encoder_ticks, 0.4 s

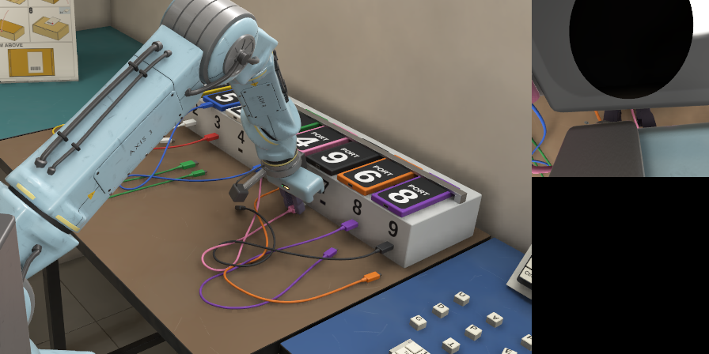R joints 49 50 21 90 -52 33 38, 572 -379 16, 24 -25 -94, -73 -69 0, 15. Torso joints 459. Base. Camera -579 -297 679, 88 -3 -47, 0 -100 6
2601,2617,2289,3075,1451,2418,2479,15,459,0,0,2048

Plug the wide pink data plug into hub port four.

2604,2599,2295,3086,1457,2426,2473,0,459,0,0,2048
